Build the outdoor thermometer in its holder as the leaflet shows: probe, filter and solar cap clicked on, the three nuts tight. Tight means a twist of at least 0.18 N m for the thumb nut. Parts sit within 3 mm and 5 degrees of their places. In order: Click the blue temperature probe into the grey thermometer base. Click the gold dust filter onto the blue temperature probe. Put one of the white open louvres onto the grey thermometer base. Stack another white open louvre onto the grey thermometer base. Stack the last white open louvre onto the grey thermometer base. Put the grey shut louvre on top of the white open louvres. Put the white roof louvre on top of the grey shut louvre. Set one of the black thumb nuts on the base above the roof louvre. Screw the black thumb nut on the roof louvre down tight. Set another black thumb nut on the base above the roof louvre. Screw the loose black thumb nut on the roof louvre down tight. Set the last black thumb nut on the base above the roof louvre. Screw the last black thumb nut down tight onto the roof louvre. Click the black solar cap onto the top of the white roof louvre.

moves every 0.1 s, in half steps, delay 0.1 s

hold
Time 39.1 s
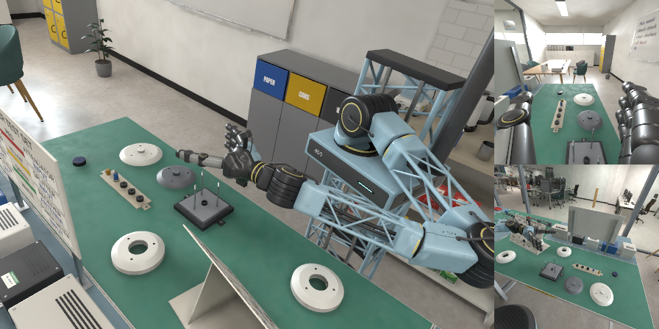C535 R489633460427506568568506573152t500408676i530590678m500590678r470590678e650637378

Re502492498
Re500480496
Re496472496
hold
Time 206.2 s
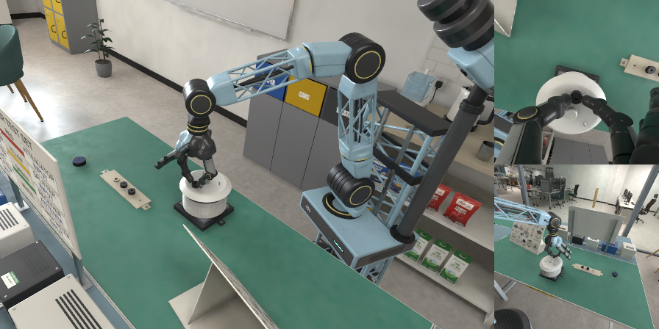C535 R480670466500600500422500563017t500479676i530624657m500519678r470625656e588570492

R502504500500584500500m500498500
R500504500500584500500
R500504500500584500500m500497499
R502504500500584500500
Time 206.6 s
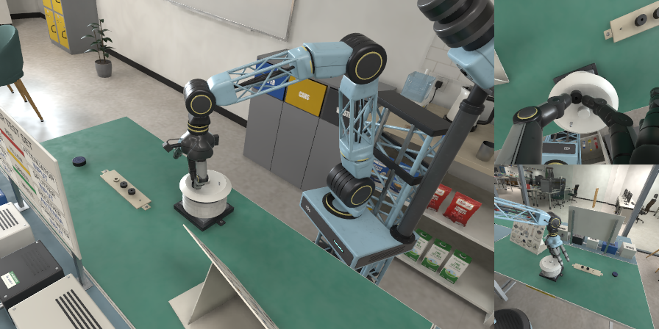C535 R480670466500600500474500597017t500479676i530624657m500519678r470625656e589570491

R502504500500584500500
R500504500500584500500
R500504500500584500500
R500504500500584500500t500501500
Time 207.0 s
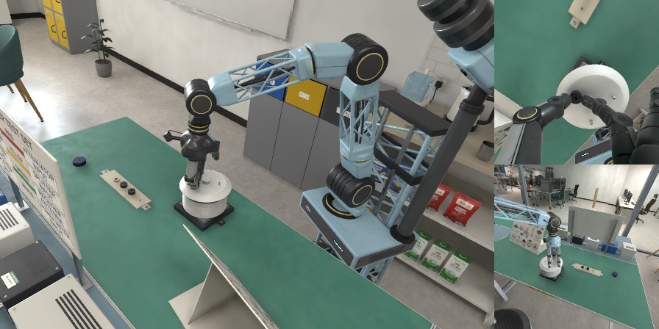C535 R480670466500600500536500593017t500478676i530624657m500518678r470625656e589570490

R500504498500582500500
R500504500500556500500
R500504500500524498500m500498500
R500504500
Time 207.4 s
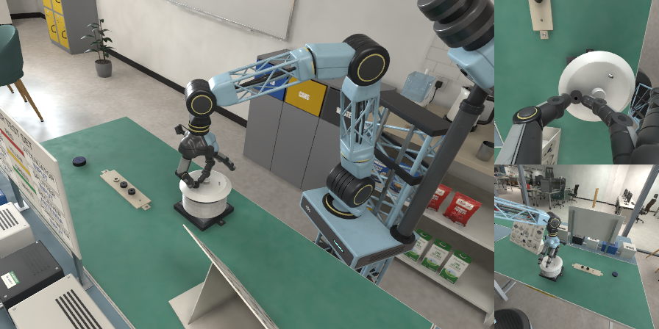C535 R480670466500600500575500566016t500478676i530624657m500518678r470625656e590570489

hold
hold
R500498500
R500492500500498500500t500501500m500499499
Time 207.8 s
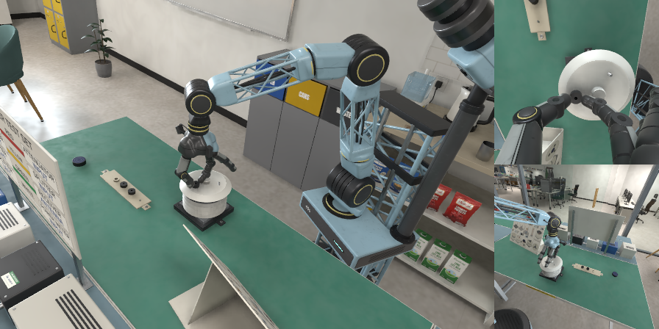C535 R480670466500600500576500565016t500478676i530624657m500518678r470625656e590570489

R500492500500472500500t500502500
R500494502500438500500t500501500
R500498502500422500500m500501501
R500500500500418500500
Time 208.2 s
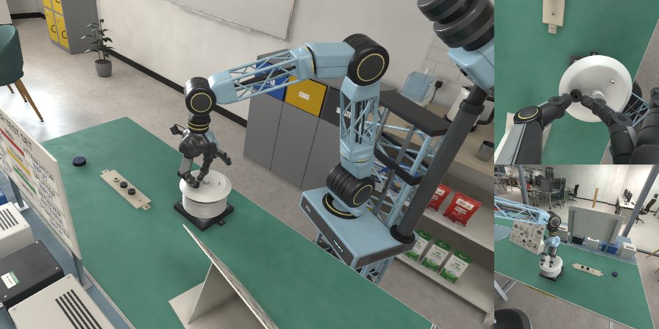C535 R480669466500600500546500589014t500480676i530624657m500517677r470625656e590570490

R498500500500418500500
R498500500500418502500
R500500500500418502500
R500500500500418500500
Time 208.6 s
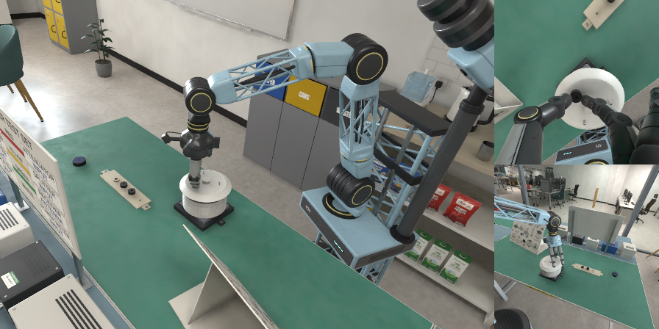C535 R480669466500600500484500599015t500480676i530624657m500518678r470625656e589569491

R498500500500418500500
R500500500500418500500
R502498500500418500500
R500500500500418500500
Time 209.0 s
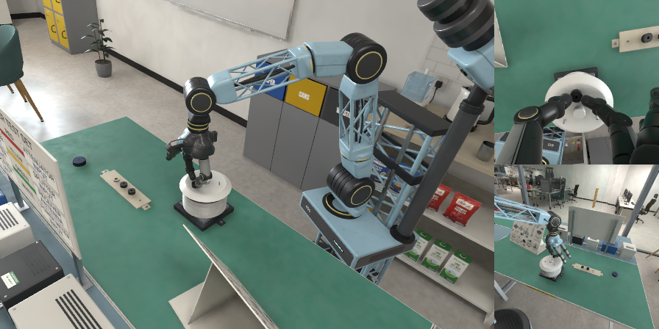C535 R480669466500600500429500570015t500480676i530624657m500518678r470625656e589569492

R498500500500420500500
R500500498500420500500
R500500498500418500500
R500500500500418500500
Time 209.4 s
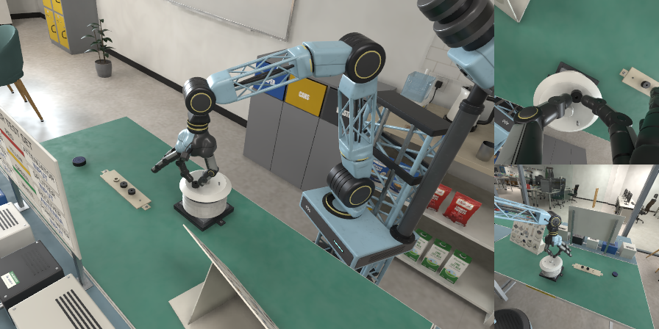C535 R480669466500600500401500515015t500480676i530624657m500518678r470625656e588570493

R500500500500418500500
R500500500500418500500
R500500500500418500500
R500500500500418502500
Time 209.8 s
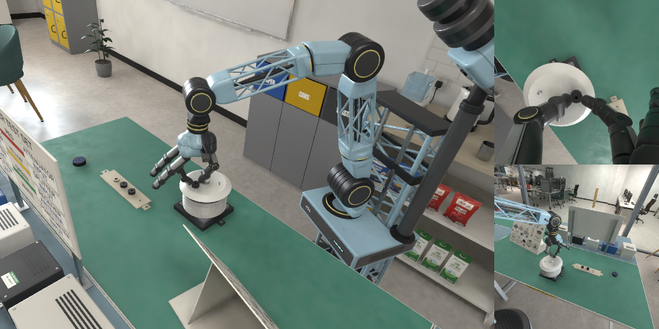C535 R480669466500600500411500454015t500480676i530624657m500518678r470625656e588570494

R502500498500418500500
R502498500500418500500
R500500500500418500500
R500500500500420500500
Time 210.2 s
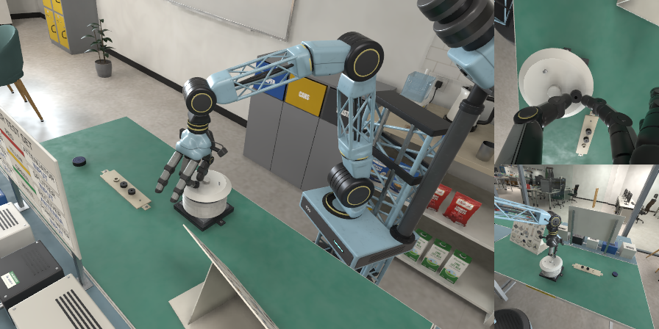C535 R480669466500600500456500410015t500480676i530624657m500518678r470625656e588569496

R500500500502420500500
R500500500502418500500
R502500500500418500500
R502500500500418500500
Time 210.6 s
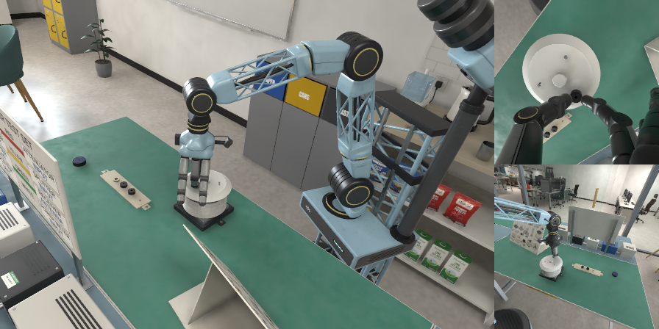C535 R480669466500600500517500401015t500480676i530624657m500518678r470625656e587569497

R500500502500418500500
R500500500500418500500
R500500502500418500500
R502498500500418500500
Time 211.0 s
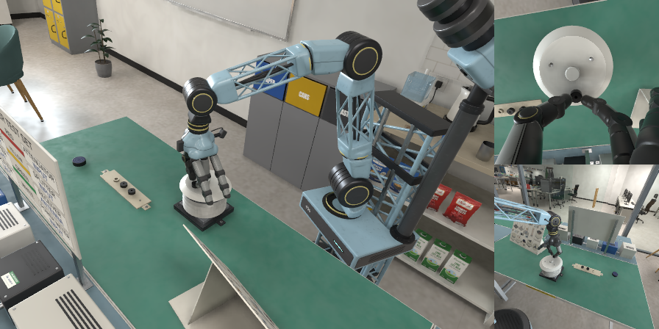C535 R480669466500600500572500430015t500480676i530624657m500518678r470625656e587569498

R500500500500420500500
R500500500500418500500
R500500502500420500500
R500506502500446500500
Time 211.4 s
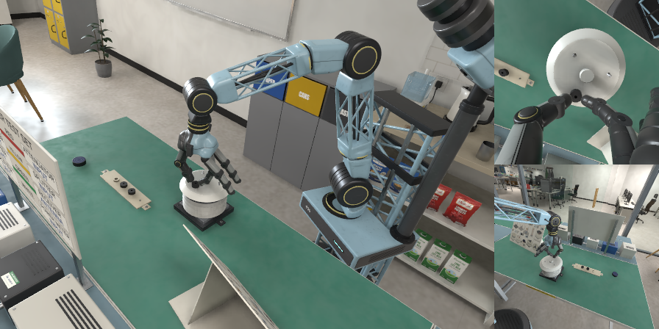C535 R480669466500600500599500485015t500480676i530624657m500518678r470625656e587569499

R500514500500482500500
R500512500500526500500
R500506500500564500500t500499500
R500506498500580500500
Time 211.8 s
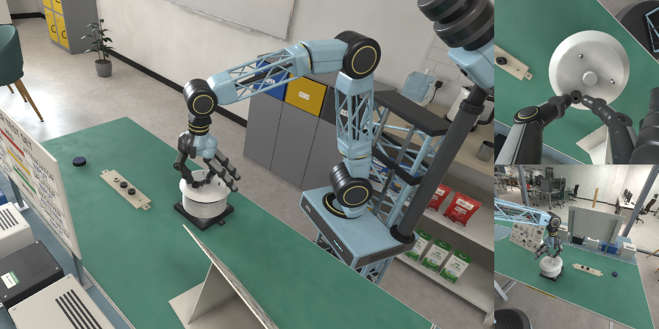C535 R480670466500600500596500472015t500480676i530624657m500518678r470625656e587569499

R500504498500584500500
R500504500500586500500m500501499
R500506500500584498500
R500504500500584498500
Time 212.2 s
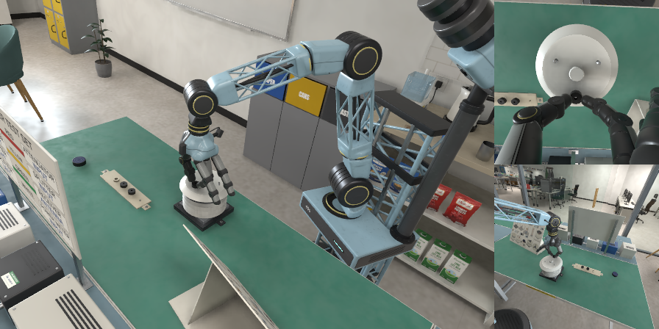C535 R480670466500600500562500421016t500480676i530624657m500519678r470625656e587570498

R500504500500584500500
R500504500498584500500t500501500m500498500r500500501
R500504500498584500500t500504499i500496504m500493498r500498502
R500504500500586500500i500493506r500495505
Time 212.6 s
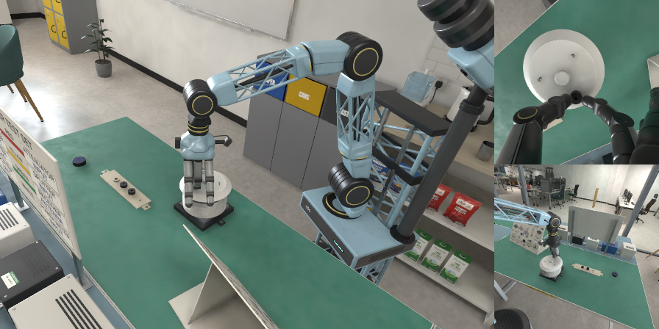C535 R480670466500600500503500400015t500481675i530624657m500519678r470625657e587570496

R500504498500584500500i500493506r500493506
R500504500498584500500r500492506
R500504500498584500500i500495504
R500504500500584500500i500494504r500493505
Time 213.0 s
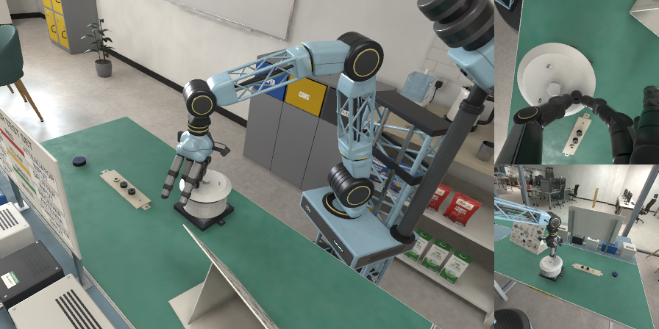C535 R480670466500600500444500417013t500481675i530617664m500518677r470616664e588570495

R500504500500584500500i500494504r500492505
R500504500498584500500i500495503r500492505
R500506500498584500500i500493504r500492505
R500506500500584500500i500492505r500494504
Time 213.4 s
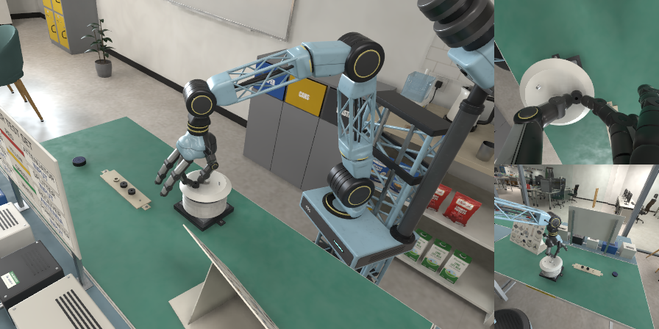C535 R480670466500600500406500466013t500481675i530610668m500518677r470607670e588570494

R500504500500584500500i500492505r500495503
R500504500498584500500
R500506502498586500500r500498501
R500506500500586500500i500499500m500495498
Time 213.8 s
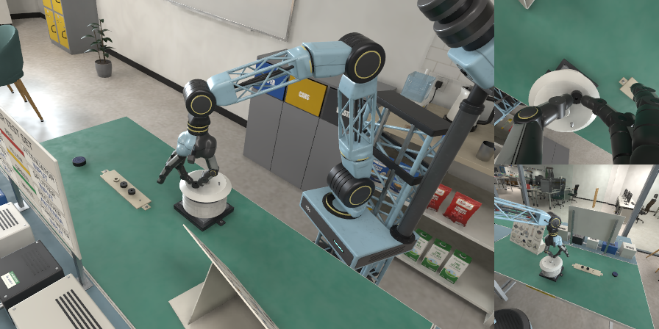C535 R480670466500600500404500528013t500481675i530602673m500518677r470602672e588570493

R500504500500584500500
R500506500500584500500
R500506502500584500500
R500504500500584500500i500501500
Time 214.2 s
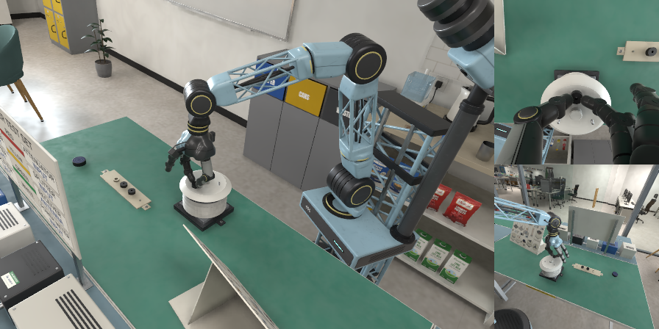C535 R480670466500600500439500579013t500481675i530601673m500518677r470602673e589570491

R500506500500584500500i500502499r500502499
R500506502500584500500i500503499r500503499
R502506502500584500500i500503498r500503498
R502506500500586500500r500502499
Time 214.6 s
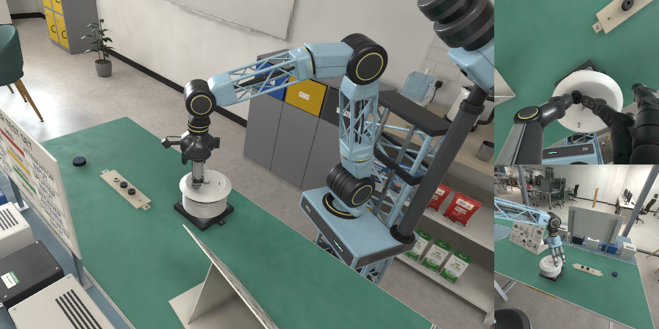C535 R480671466500600500497500600013t500481675i530605672m500517677r470605672e589570490

R500506500500586500500i500502499r500502499
R500506500500584498500i500502499r500502499
R502506500500584498500i500502499r500502499
R502506500500582500500
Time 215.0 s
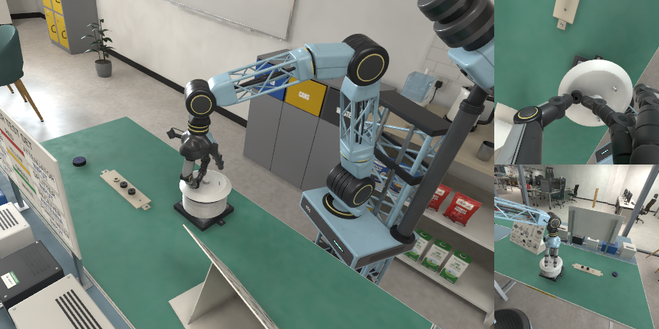C535 R480671466500600500557500582013t500481675i530607670m500517677r470607670e589570489

R502506500502556500500
hold
hold
R500506500500502498500
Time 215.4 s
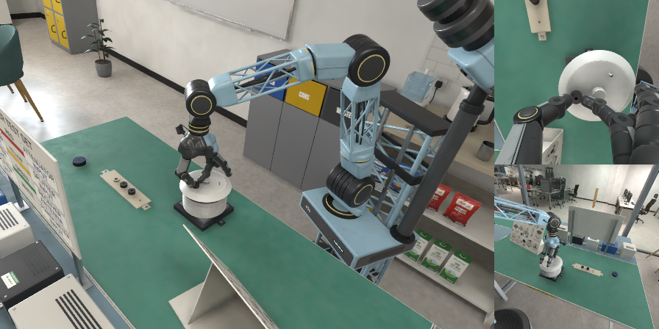C535 R480670466500600500575500566013t500481675i530607670m500517677r470608670e590570488

R500506500
hold
R502500500
R502492500500498500500
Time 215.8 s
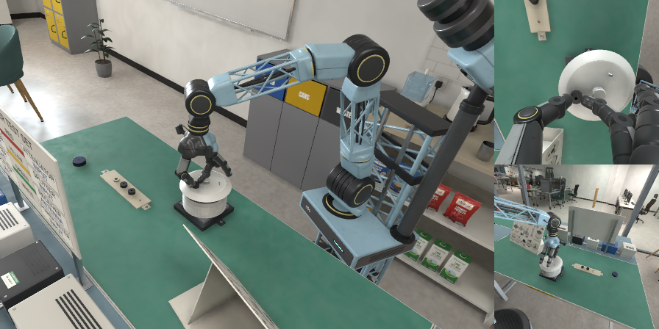C535 R480670466500600500576500565012t500481675i530607670m500517677r470608670e590570488

R500492502500472500500i500501499r500501499
R500496502500440500500t500497501i500515489m500504502r500514489
R498500500500422500500i500516489r500515489
R500500500500428500500i500513490r500514490
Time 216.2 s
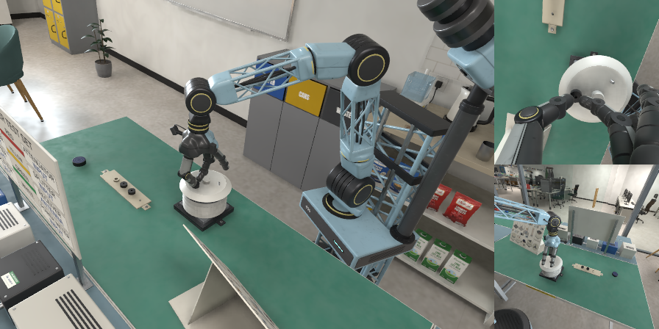C535 R480669466500600500546500589012t500481675i530618662m500517677r470618662e590570489

R500500500500460500500i500506495
Rr500502498
hold
R500500500500500500500r500502498
R500498500
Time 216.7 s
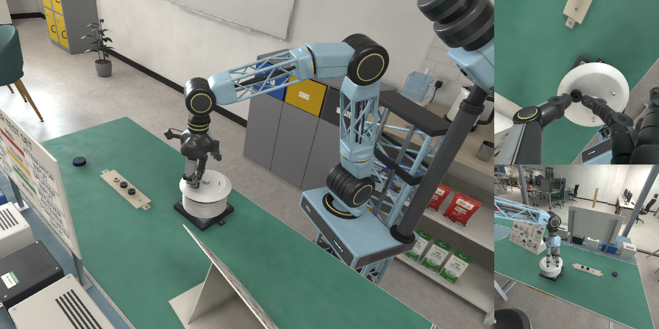C535 R480669466500600500529500596016t500479676i530624657m500518678r470622659e589570489

R500496500500494500500
R500496500500466500500
R500498500500434500500
R500500500500418500500
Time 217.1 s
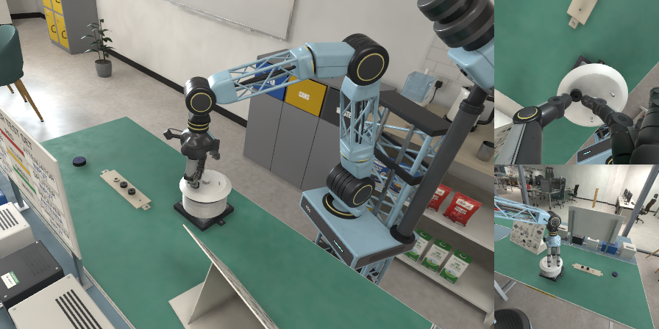C535 R480669466500600500511500599016t500479676i530624657m500518678r470623659e589570490

R498500500500416500500
R498500500500418500500
R500500500500418500500
R500500500500418500500
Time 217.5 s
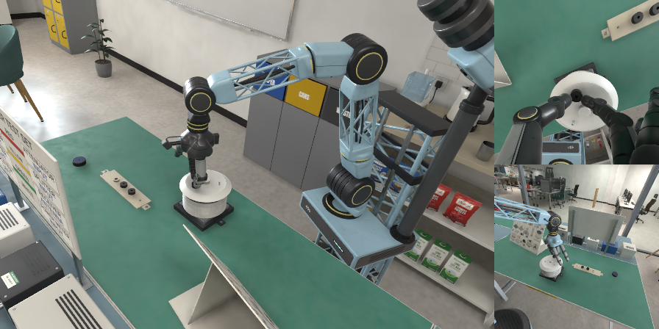C535 R480669466500600500450500586016t500479676i530624657m500518678r470623659e589570491

R500500500500418502500
R500500500500418500500
R500498500500418500500
R498500498500418500500
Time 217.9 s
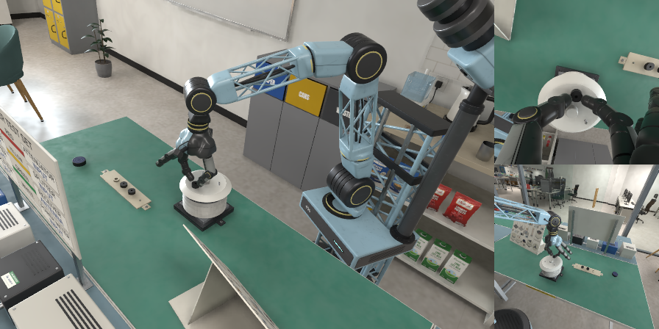C535 R480669466500600500408500540016t500479676i530624657m500518678r470623659e589569492

R500500498500418500500
R500500500500418500500
R500500500500416500500
R500500500500416500500
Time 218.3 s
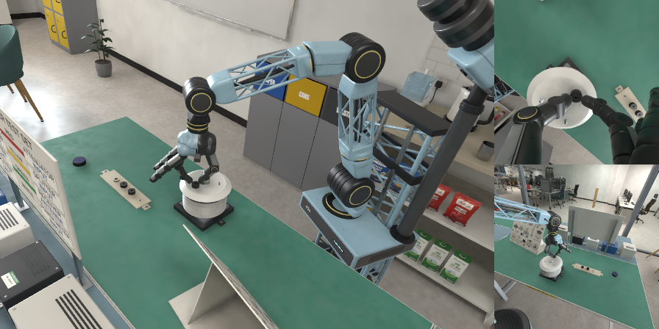C535 R480669466500600500403500478016t500479676i530624657m500518678r470623659e588569494

R500500500500418500500
R502500500500418500500
R502500498500418500500
R500500500500418500500
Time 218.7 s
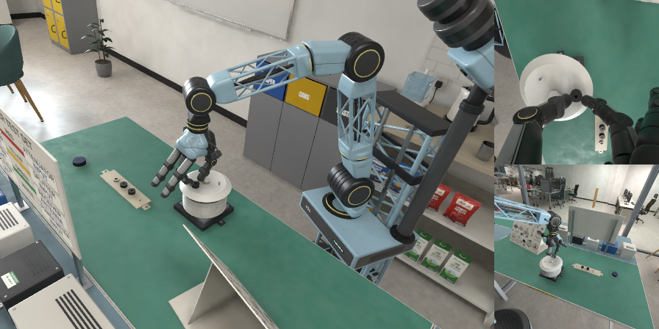C535 R480669466500600500435500424016t500479676i530624657m500518678r470623659e588569495

R500500500500418500500
R502500500500418500500
R502500500500418500500
R500500500500418502500
